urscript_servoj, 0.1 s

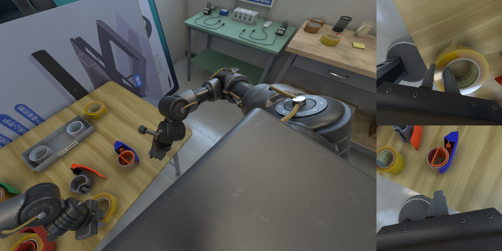R joints 56 38 -82 128 -64 -47 -66, 417 -125 149, 36 36 -86, 71 -71 0, 0. L joints 72 24 -117 111 -63 -27 61, 369 181 47, 0 0 -100, 92 -39 0, 21. Torso joints 811. Base. Camera 103 -50 756, 42 -39 -82, -69 -73 0
servoj([0.9689, 0.6693, -1.4321, 2.2336, -1.1159, -0.8229, -1.1540]) # right
rq_move(255) # right
servoj([1.2541, 0.4248, -2.0378, 1.9363, -1.1017, -0.4749, 1.0619]) # left
rq_move(207) # left
set_torso([0.811])
set_base([0.000, 0.000, 0.0000])

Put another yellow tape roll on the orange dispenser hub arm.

servoj([0.9680, 0.6700, -1.4320, 2.2339, -1.1148, -0.8235, -1.1555]) # right
rq_move(254) # right
servoj([1.2710, 0.4251, -2.0363, 1.9579, -1.1152, -0.4670, 1.0848]) # left
rq_move(220) # left
set_base([0.000, 0.000, -0.0003])
